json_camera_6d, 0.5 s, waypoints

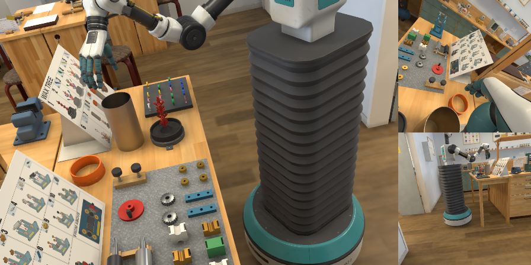R -288 -178 1172, 18 80 56, -27 59 -76, 96, tips 15 -12 123, 21 106 124, 4 106 125, -13 107 122, -28 104 102. Base. Camera 1657, -16 -78 -60
{"arm": {"position": [-0.288, -0.178, 1.172], "rotation": [0.945, 0.015, -0.326, -0.270, 0.593, -0.758], "gripper": 0.096, "thumb": [0.015, -0.012, 0.123], "index": [0.021, 0.106, 0.124], "middle": [0.004, 0.106, 0.125], "ring": [-0.013, 0.107, 0.122], "little": [-0.028, 0.104, 0.102]}, "base": [0.000, 0.000, 0.000]}

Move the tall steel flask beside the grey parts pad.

{"arm": {"position": [-0.298, -0.182, 1.187], "rotation": [0.922, 0.093, -0.377, -0.351, 0.616, -0.705], "gripper": 0.096, "thumb": [0.015, -0.012, 0.123], "index": [0.021, 0.106, 0.124], "middle": [0.004, 0.106, 0.125], "ring": [-0.013, 0.107, 0.122], "little": [-0.028, 0.104, 0.102]}, "base": [0.000, 0.000, 0.000]}
